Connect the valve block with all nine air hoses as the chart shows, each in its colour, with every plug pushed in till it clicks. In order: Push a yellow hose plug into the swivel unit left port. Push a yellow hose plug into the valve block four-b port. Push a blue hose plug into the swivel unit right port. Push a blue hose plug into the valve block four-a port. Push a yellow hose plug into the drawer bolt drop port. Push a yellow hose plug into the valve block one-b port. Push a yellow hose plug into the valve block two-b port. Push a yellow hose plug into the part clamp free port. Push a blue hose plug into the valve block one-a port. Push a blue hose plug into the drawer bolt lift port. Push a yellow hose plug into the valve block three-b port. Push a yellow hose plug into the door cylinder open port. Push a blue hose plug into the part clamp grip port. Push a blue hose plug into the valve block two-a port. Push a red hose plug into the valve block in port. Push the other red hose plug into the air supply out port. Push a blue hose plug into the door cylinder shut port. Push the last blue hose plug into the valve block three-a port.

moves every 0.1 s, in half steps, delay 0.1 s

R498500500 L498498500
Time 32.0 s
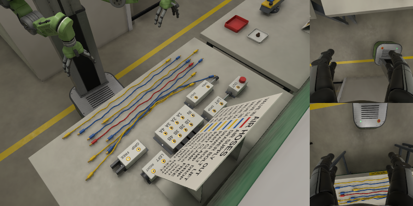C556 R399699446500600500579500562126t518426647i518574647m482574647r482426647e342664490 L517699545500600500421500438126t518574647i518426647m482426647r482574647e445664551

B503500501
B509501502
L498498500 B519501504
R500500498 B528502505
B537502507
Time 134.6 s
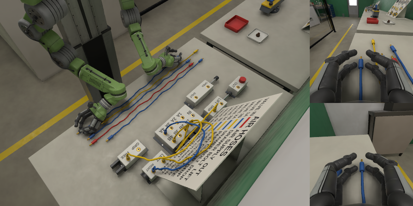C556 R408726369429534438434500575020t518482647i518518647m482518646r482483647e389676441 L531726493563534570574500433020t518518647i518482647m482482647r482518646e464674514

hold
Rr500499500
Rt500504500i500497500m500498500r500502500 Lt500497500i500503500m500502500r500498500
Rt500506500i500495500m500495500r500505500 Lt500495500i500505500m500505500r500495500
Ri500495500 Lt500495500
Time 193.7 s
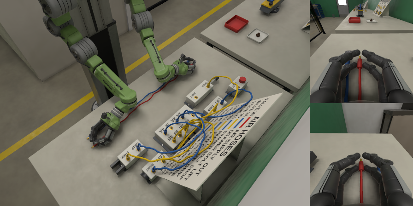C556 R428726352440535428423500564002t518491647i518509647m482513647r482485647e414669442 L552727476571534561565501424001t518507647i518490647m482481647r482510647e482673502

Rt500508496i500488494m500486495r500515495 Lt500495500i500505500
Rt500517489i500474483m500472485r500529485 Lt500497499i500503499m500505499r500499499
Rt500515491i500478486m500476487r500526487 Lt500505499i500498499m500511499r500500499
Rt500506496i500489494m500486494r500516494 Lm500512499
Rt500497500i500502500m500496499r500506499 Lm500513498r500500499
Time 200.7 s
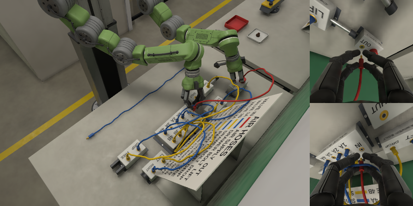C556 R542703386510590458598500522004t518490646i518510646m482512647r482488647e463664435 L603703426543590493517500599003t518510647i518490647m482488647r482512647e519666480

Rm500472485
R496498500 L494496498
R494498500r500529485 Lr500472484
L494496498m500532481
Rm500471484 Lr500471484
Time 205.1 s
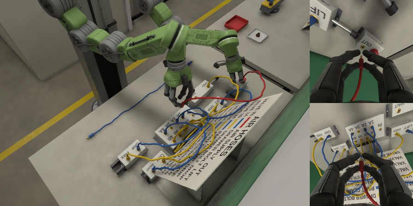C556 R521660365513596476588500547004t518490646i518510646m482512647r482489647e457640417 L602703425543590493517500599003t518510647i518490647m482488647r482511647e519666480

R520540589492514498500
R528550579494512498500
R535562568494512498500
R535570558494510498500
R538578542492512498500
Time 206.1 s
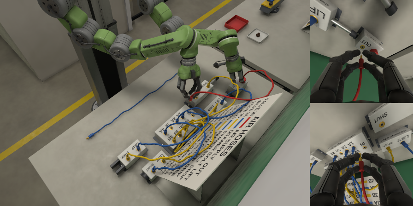C556 R538693392509591461597501526004t518490646i518510646m482512647r482489647e461661436 L602703425543590493517500599003t518510647i518490647m482488647r482511647e519667480

R511536478496504496500
R503524482498502496500
R499510488
R498504494
R498500498498500500500
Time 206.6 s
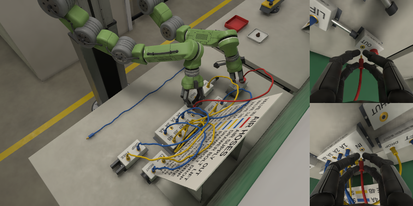C556 R542702387510590458598500522004t518490646i518510646m482512647r482488647e463662435 L602703425543590493517500599003t518510647i518490647m482488647r482511647e519667480

hold
hold
hold
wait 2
R496496498
hold
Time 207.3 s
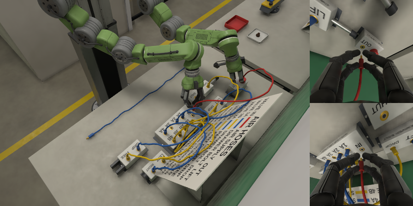C556 R542703387509590457598500522004t518490646i518510646m482512647r482488647e463662435 L602703425543590493517500599003t518510647i518490647m482488647r482511647e519667480

hold
hold
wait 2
R500526502500500496500 L500526504
R502550504500500494500 L502552508
R500552504 L500552508
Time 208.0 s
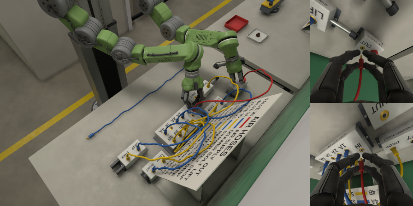C556 R542706387511590457598499522004t518490646i518510646m482512647r482488647e463663435 L602706426543590493516499599003t518510647i518490647m482488647r482511647e519667480

R498530502 L498530504
R496518502 L496518500
R496514502 L496514500
R496512502 L496510500
R496510500 L498508502
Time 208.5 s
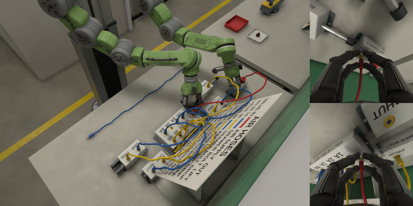C556 R542713387512590457598498522004t518490646i518510646m482511647r482488647e461666435 L603714426543590493516500599003t518510647i518490647m482488647r482511647e518669481

hold
Lr500465478
hold
hold
R498502500514500503500 L498502500501500514500
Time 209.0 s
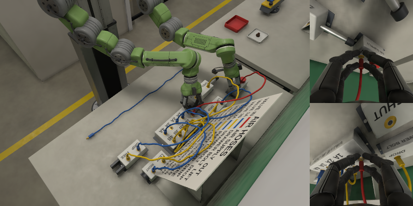C556 R542714387512590457598497522004t518490646i518510646m482511647r482488647e461666435 L603714426544590493517500599003t518510647i518490647m482488647r482511647e518670481

R498500498530500507500 L500500500505500528500
R498498494538500510500 L502498500506500536500
R498500496536500508500 L500500500506500536500
R496508500524500505500m500465478r500536478 L496508502503500524500
R494520504 L494518502
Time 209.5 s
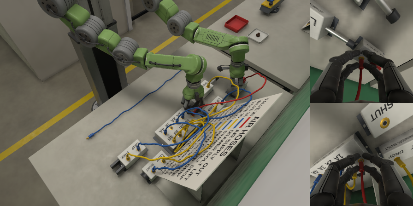C556 R543714387507598479598497521004t518490646i518510646m482511647r482488647e466659428 L603714426521598497516500599003t518510647i518490647m482489647r482511646e528658477

R494530506504498500500 L492528502
R494538506 L492534502m500535478
R496532502r500535478 L492534502502500504500
R498520500 L494524502
R498512498t500499501 L496514502r500465479
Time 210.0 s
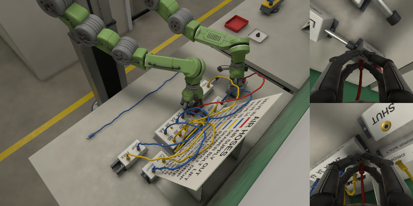C556 R542716387508598481598496522003t518491646i518510646m482512646r482489646e466658427 L603716426521598496516500599003t518509646i518490647m482489646r482511646e530655476

R498504498t500495501i500504500m500469480r500531480 L498506502t500504500i500497500m500532480r500468480
R498502498t500488501i500510500m500474482r500525482 L498504502t500511500i500491500m500526482r500474482
Rt500486501m500476483r500524483 Lt500510500i500491500m500524483r500476483
Rt501486502m500478485r500522485 Lt500506500m500522485r500477485
Rt501488502m500480486r500522486 Lt500503501m500521487r500478487
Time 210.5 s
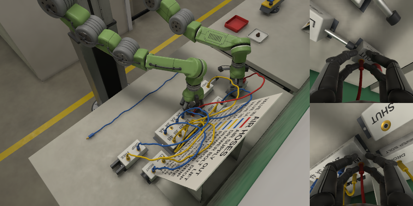C556 R543716387507598483598497522017t518485645i518518646m482511644r482488644e466658427 L603716426519598497516500599018t518517646i518483647m482489644r482512644e530655476

Rt501488503m500481488r500521488 Lt500503501m500520488r500480488
Rm500482489r500519489 Lm500519490r500481490
Rm500483490r500518490 Lt500504502m500518491r500482491
Rt500489504m500484491r500517491 Lt500505502m500517492r500483492
Rm500485492r500516492 Lm500515493r500485493
Rm500487493r500515493 Lm500514494r500486494
Rt500489504m500488494r500513494 Lm500513495r500487495
Rt500490504m500489495r500512495 Lt501505501m500512495r500488495
Rm500490496r500511495 Lm500510496r500490496
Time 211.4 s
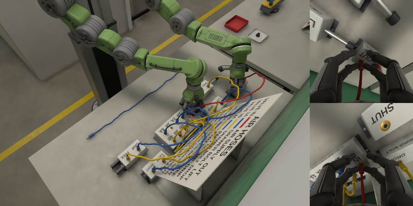C556 R543716387506598483598498521024t519480646i518520646m482512644r482487644e467657427 L603716426518598497516500599022t518520647i518481647m482488644r482512644e530655476

Rm500492497r500510496 Lm500509497r500491497
Rm500493497r500509496 Lt500501501m500508498r500492498
R496504498t499491503m500494498r500508497 Lm500507498r500494498
Rm500496498r500506497 Lm500506499r500495499
Rt499492503m500497499r500505498 L496502500t500499500m500505499r500497499
Rt500493503m500498500r500504499 Lm500504499r500498500
Rt500494502m500499500r500503499 Lt499498499m500503499r500499500
Rm500500501r500502500 Lm500501500r500500501
Rt500495501m500501500r500501500 Lt499498499m500501500r500501501
Rt500496501m500503501r500500501 Lt500498500m500499501r500503501
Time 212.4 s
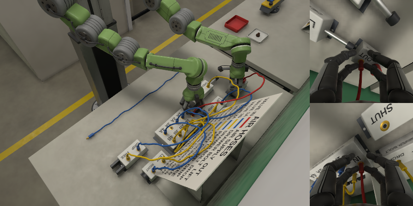C556 R543716387506598483598497521026t518478648i518520646m482514645r482486645e467657427 L603716426519598497516500599024t518521647i518481647m482486645r482513645e530655476

Rm500503501r500499500 Lt500498500m500498501r500503501
Rt500497501m500504501r500498501 Lt500497500m500498501r500505501
Rm500504501 Lm500497501
Rt500498501r500497501 Lt501497499m500497500
Rt500498500r500496500 Lm500497500r500502500
R496506498500500500500t500499500r500497500
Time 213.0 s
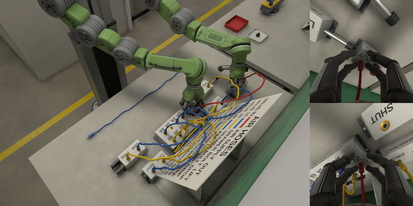C556 R543716387507598482598497522026t519478648i518520646m482519646r482483646e467657427 L603716427519598497516500599022t518520647i518481647m482483646r482518647e530655476

Lm500498500
Rt500499500
R496500500t500502500i500498500m500499500r500501500
R496478498494500500500t500505498i500494498m500494498r500505498
R496456498492500502500t500511496i500485495m500485495r500514495 Lt500499500
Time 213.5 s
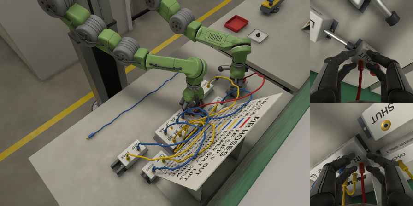C556 R542716387506598482598498521024t519480647i518519646m482519646r482482646e467657427 L603717427518598497516500599022t519519646i518481647m482480646r482519646e530655476

R498460500492500502500t500517493i500478490m500477490r500522490 Lt499499500
Rt500512495i500483493m500483492r500517493
R498496500t500493503i500511504m500510503r500490504
Rt500493504i500509506m500508503r500491504
Rt500497504i500505506m500506503r500492504
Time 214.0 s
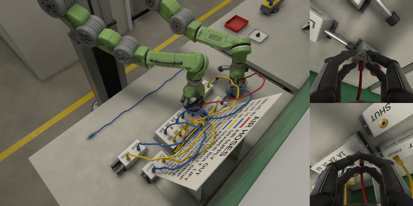C556 R542710387505597478598500522004t519489644i518508643m482512644r482489644e467656428 L603717426518598497516500599022t518519646i518481647m482480646r482519646e530655476

Ri500500502m500503501r500497501
Rt500504500i500496500
Rt500505500i500494500m500501500
Rt500505500i500495500 Lt500500501
Rt500504500i500495500
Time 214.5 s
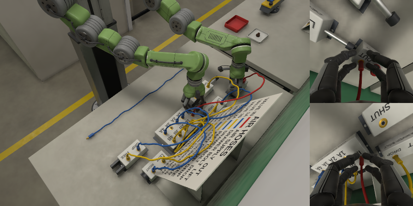C556 R542710387505597478598500521002t519490646i518509647m482517646r482483646e467656428 L603717426518598497516500599022t518519646i518481647m482480646r482519646e530655476

Rt500505500i500496500
Rt500503498i500494497m500494498r500506498
Rt500514493i500479488m500479491r500521491
Rt500497500i500504500m500494501r500506501
Ri500505500m500499502
Rm500501503
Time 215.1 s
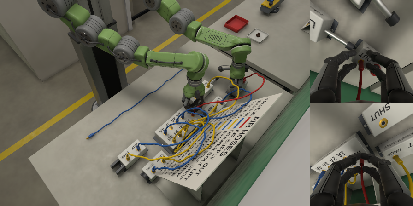C556 R542710387505597478598500521000t519494646i518505646m482509644r482491644e467656428 L603716426518598497516500599022t518519647i518481647m482480646r482519646e530655476

Lt500501499
hold
hold
Rm500499500
Lt500500501
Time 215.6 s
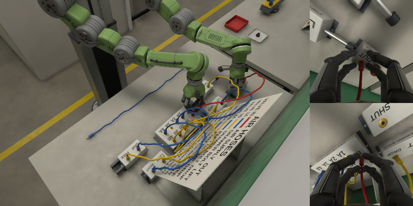C556 R542710387505597478598500521003t519490647i518510646m482511647r482489647e467656428 L603717426518598497516500599022t518520646i518481647m482480646r482519646e530655476

R496504500r500501500
R496510500
R496516500
R496520502
R496524504m500499500 Lt500501501
R494530504m500499500
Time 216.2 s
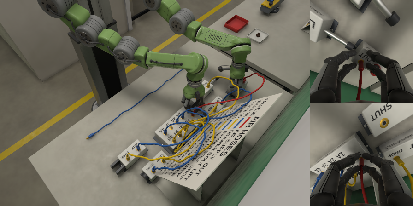C556 R542712387505597478598500522003t519490647i518510646m482510647r482490647e467657428 L603716426518598497516500599022t518519646i518481647m482480646r482519646e530655476

R494528504r500501500
Rm500499500
R494512500r500502500
R494498498t500497500i500502500m500502500r500500501
R494494498t500492500i500508500m500508500r500493500
